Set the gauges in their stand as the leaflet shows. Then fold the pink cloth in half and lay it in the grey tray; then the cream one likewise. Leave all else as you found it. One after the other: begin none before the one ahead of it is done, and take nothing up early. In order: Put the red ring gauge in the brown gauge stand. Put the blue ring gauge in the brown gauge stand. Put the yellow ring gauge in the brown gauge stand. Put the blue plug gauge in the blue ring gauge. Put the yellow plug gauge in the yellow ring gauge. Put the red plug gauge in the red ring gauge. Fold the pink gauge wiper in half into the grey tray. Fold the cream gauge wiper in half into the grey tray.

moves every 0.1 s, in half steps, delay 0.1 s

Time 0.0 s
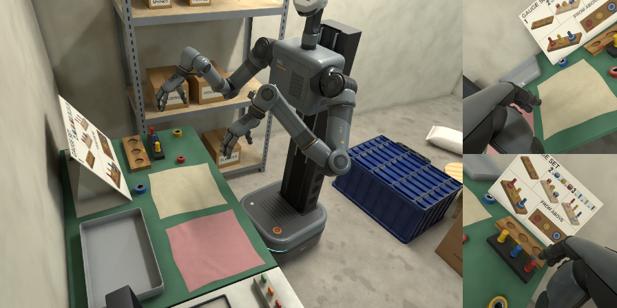C538 R445690576500600501416500445096t517487622i529606624m506607625r482607621e508700641 L513684496500600501584500554096t517513622i529394623m506393625r482393621e602689482

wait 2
Lr501511502
Lr504542495
Lr505563468
Lr504551450
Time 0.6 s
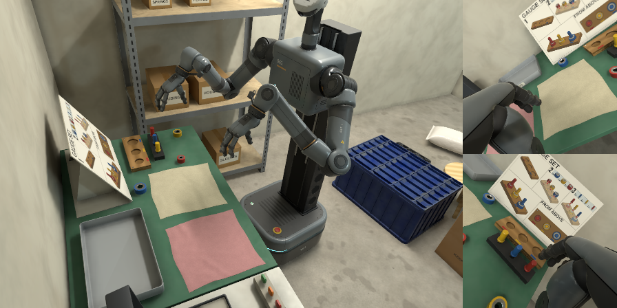C538 R445690576500600501416500445096t517487622i529606624m506607625r482607621e508700641 L513684496500600501584500554096t517513622i529394623m506393625r486438613e602689482

Lr501523457
hold
Lr500501493
Lr500499495
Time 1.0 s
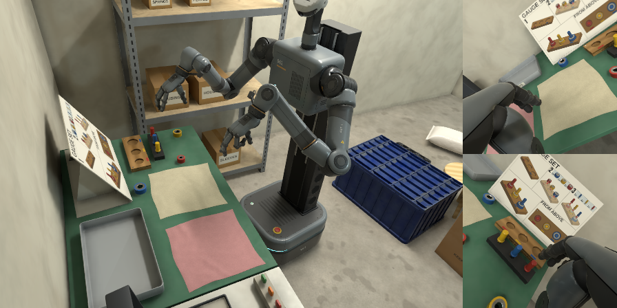C538 R445690576500600501416500445096t517487622i529606624m506607625r482607621e508700641 L513684496500600501584500554096t517513622i529394623m506393625r487461571e602689482

hold
Rr501490501
Rr504458495
Rr505437468
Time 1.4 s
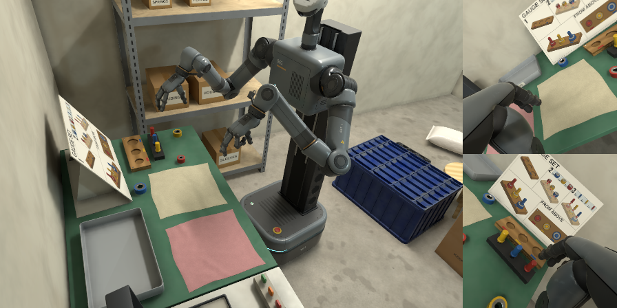C538 R445690576500600501416500445096t517487622i529606624m506607625r484590622e508700641 L513684496500600501584500554096t517513622i529394623m506393625r487460567e602689482

Rr503449449
Rr501478455
Rr500497477
Rr500500492
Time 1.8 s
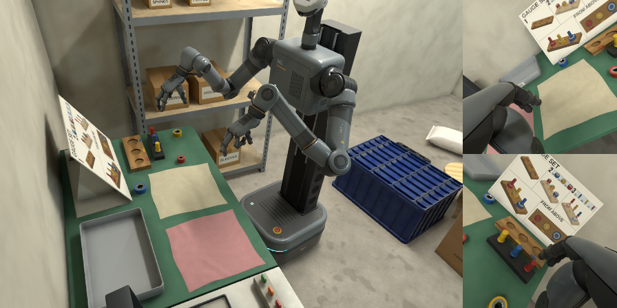C538 R445690576500600501416500445096t517487622i529606624m506607625r487540570e508700641 L513684496500600501584500554096t517513622i529394623m506393625r487460567e602689482

Rr500500497
R500496500 L500496500
R500486500e500486500 L500486500e500486500
R500472500e502470502 L500472500e502470500
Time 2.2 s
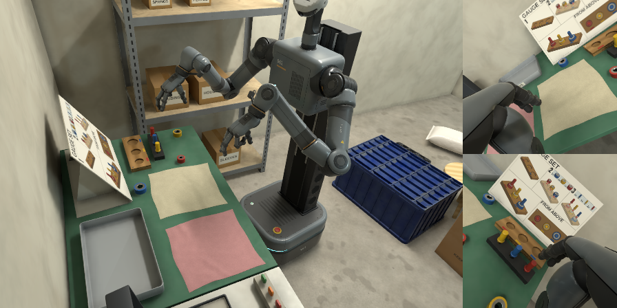C538 R445688576500600501416500445096t517487622i529606624m506607625r487540567e508699641 L513683496500600501584500554096t517513622i529394623m506393625r487460567e602688482

R500458500e500460500 L500458500e500460500
R502450502e495456497 L502450502e494456499
R500450500e495456497 L500450500e494456499
R500454500e498456498 L500454500e498458498
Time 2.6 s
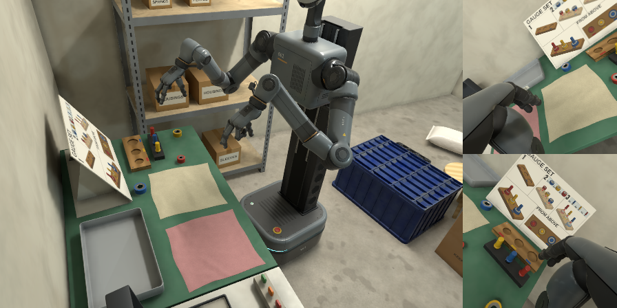C538 R445677576500600500416500445096t517487622i529606624m506607625r487540567e507689641 L513671496500600501584500554096t517513622i529394623m506393625r487460567e601679482

R500458500e500458500 L500458500e500458500
R500460500e502460502 L500460500e500458500
R500462500e502460502 L500460500e502460500
R500460500e500460500 L500460500e500460500
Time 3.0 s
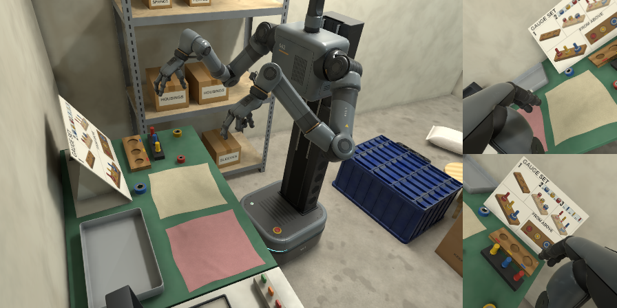C538 R445668576500600501416500445096t517487622i529606624m506607625r487540567e507680641 L513662496500600501584500554096t517513622i529394623m506393625r487460567e601670482

R500458500e500460500 L500460500e500460500
R500460500e500460500 L500460500e500460500
R500460500e502460502 L500460500e500460500
R502466502e505462503 L500464500e504460501
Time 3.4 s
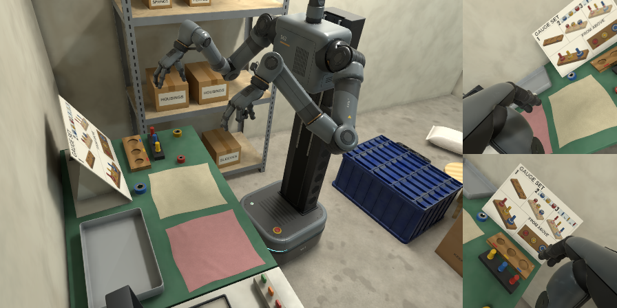C538 R445660576500600501416500445096t517487622i529606624m506607625r487540567e507671641 L513654496500600501584500554096t517513622i529394623m506393625r487460567e601661482

R502476502e509466505 L500476502e509466503
R500488500 L502490502
L502498500
hold
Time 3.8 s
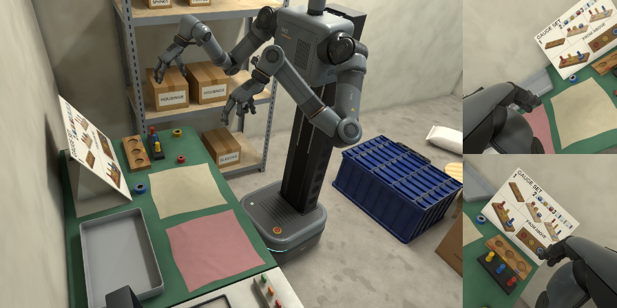C538 R445657577500600501416500445096t517487622i529606624m506607625r487540567e508667641 L514651497500600501584500554096t517513622i529394623m506393625r487460567e602656482

hold
hold
hold
L500498500 B505500509
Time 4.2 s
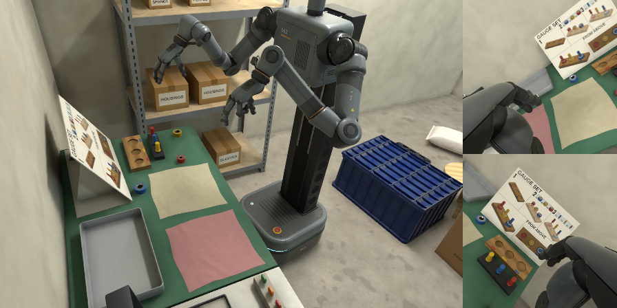C538 R445657576500600501416500445096t517487622i529606624m506607625r487540567e508667641 L514651496500600501584500554096t517513622i529394623m506393625r487460567e602656482

R500500500 B513500524
R497502494 L497502496 B523501543
R496504489 L496504490 B530502557
B534502563
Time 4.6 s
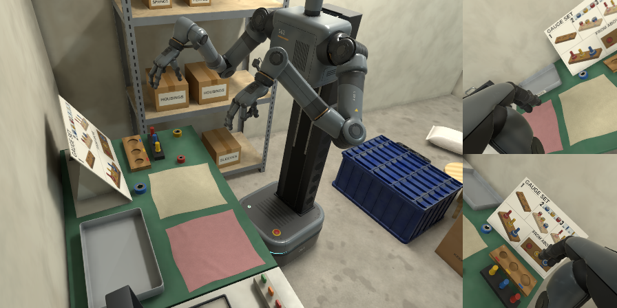C538 R440657549500600500425500434096t517487622i529606624m506607625r487540567e496667626 L519651480500600500576500566096t517513622i529394623m506393625r487460567e608656478

B534502561
L504498501 B531502555
B525501544
B516501527
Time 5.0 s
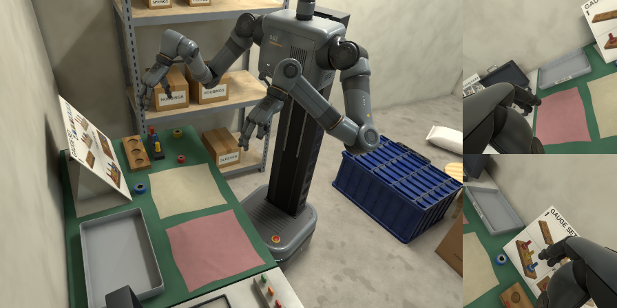C538 R439657519500600501435501424096t517487622i529606623m506607625r487540567e481667600 L527651462500600501565500576096t517513622i529394623m506393625r487460567e617656474

R501498506 L501498506
R499498508 L499498508
R502496510
hold
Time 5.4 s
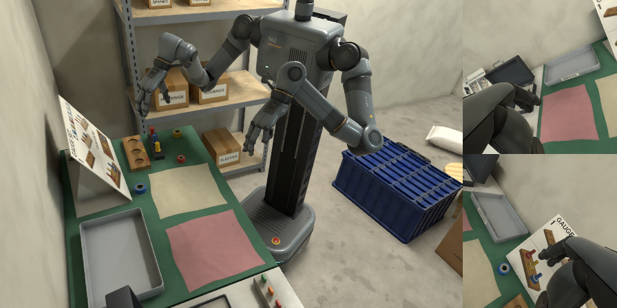C538 R439657517500600500436500423096t517487622i529606623m506607625r487540567e480667597 L528651461500600500564500577096t517513622i529394623m506393625r487460567e617656473

hold
hold
hold
L500498502
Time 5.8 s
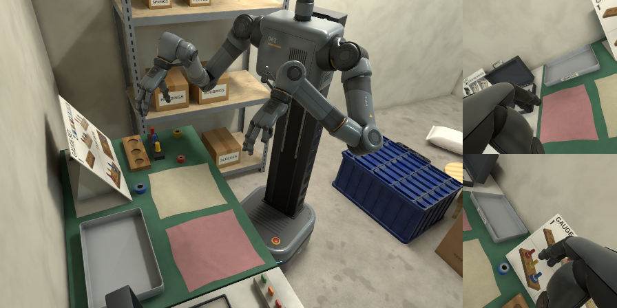C538 R439657517500600501436500423096t517487622i529606623m506607625r487540567e480667597 L528651460500600501564500577096t517513622i529394623m506393625r487460567e617656473

hold
hold
R509530505t500503501i500497501m500497500 L518524489500504500500t500497501i500503501m500503500
R518560511t500508502i499492501m500491500 L539550479500506500500t500492502i499508501m500509500
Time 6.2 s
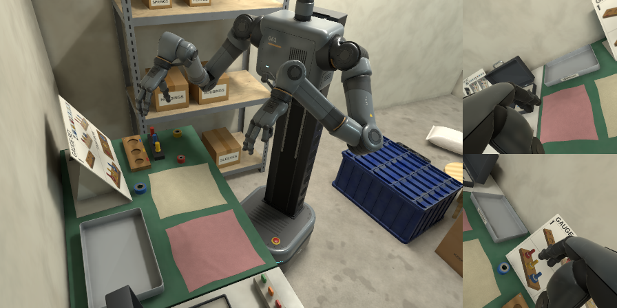C538 R439659517500600500436500423096t517488622i529605624m506606625r487540567e481668599 L529653460500600501565500576096t517512622i529395624m506394625r487460567e620657474

R529580517500502500500t500512502i499489501m500488500 L557566476500508500500t500488502i499511501m500512500
R534590519t500510501i499488500m500488500 L566574473498510500500t500490501i499512500m500512500
R532598521500502500500t500511500i499489500m500488500 L566578471498510500500t500489500i499511500m500512500
R530600519500502500500t500509500i499489500m500488500 L564580469500510500500t500491500i499511500m500512500
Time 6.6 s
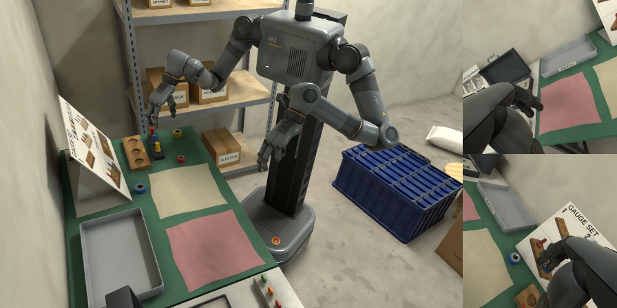C538 R446678521500600500436500424073t517501624i528590625m506591625r487540567e493674610 L543669454500600500570500571073t517499624i528410625m506409625r487460567e640659486

R530600519500502500500t500510500i499488500m500488500 L564580469500510500500t500491500i500505500m500505500
R530600519500502500500t500510500i500495500m500494500 L564580469500510500500t500497500i500504500m500504500
R532598519500502500500t500509500i500495500m500495500 L564578469498510500500t500498500
R530594519500502500500t500500499 L564578471498510500500t500502500i500501500m500501500
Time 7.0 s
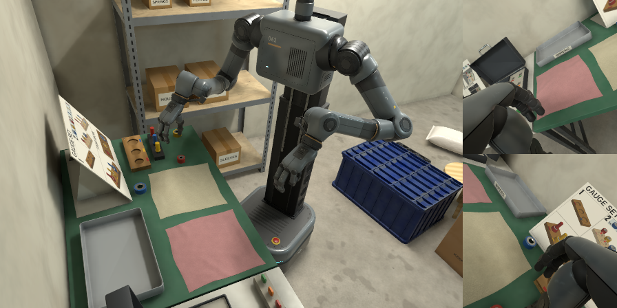C538 R453700525500600500434500424051t517513624i527580625m506581625r487540567e506676621 L556686447499600500576500565059t517492624i527417625m506416625r487460567e655657499

R525578516t500508499i499492499m500493499r500500498 L555566475500508500500t500495500i500503500m500503500r500500499
R518560511t500502500i500499500m500498500r500501500 L539548481500506500500t500500499i500501500m500501500r500500499
R509534507t500508499i500497499m500496499r500500499 L520526488t500498500i500502500m500502500
Rt500499500i500502500m500502500r500500501 Li500499500m500499500r500500501
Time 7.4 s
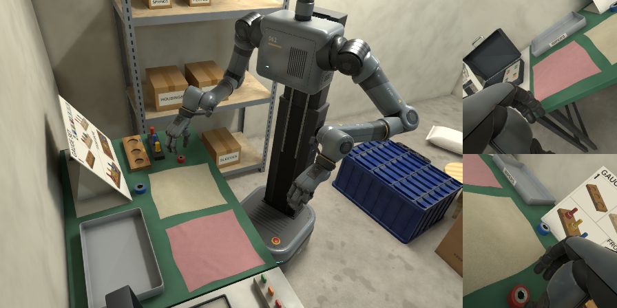C538 R457713528500600500434500425041t517518623i526576624m506576624r487541566e513676625 L565697443499600500579501562056t517490624i527418625m506418625r487460566e661654505

Ri500502500 Lt500499500
hold
hold
hold
R504524499
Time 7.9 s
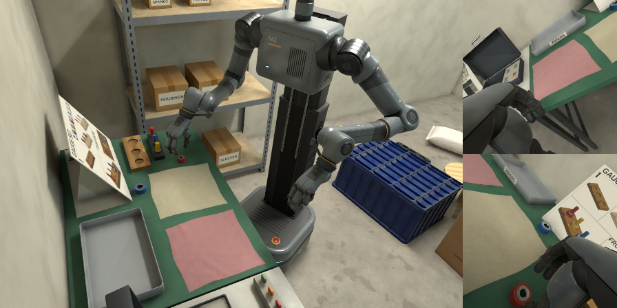C538 R457713528500600500434500425044t517517623i526577624m506578624r487540567e513676625 L565697443499600500579501562055t517489624i527418625m506417625r487460567e661654505

R506548497t500503500i500498500m500498500
R504552499t500508500i499492500m500492500
R502542500t500512500i499489500m500489500
R502526500t500502500i500499500m500499500
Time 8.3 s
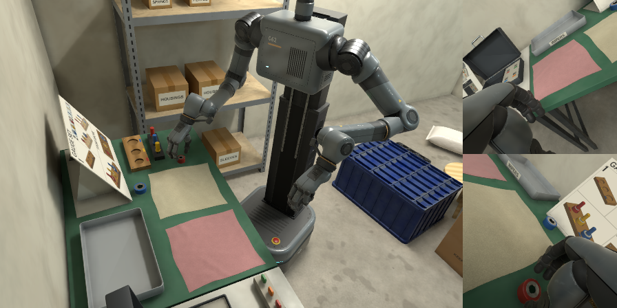C538 R458722528501600500434501425035t517521623i526573624m506573624r487540567e515676625 L565697443499600500579501562055t517489624i527418625m506417625r487460567e661654505

Rt501510498i500497499m500497499r500500498
Rt502519495i499492498m500493498r500500497
Rt502526492i499487497m500488496
Ri499487497r500500497
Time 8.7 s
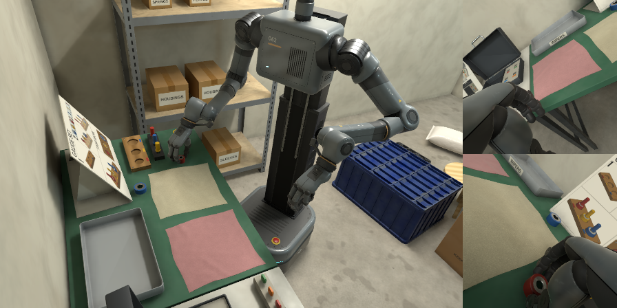C538 R458725528500600500434500425026t517527623i526570624m506569624r487540564e515677625 L565697443499600500579501562055t517489624i527418625m506417625r487460567e661654505

Rt502517495i499489498m500491497r500500497
Rt502516496i499490498m500492498r500500497
Rr500500497
R498496500i499491498
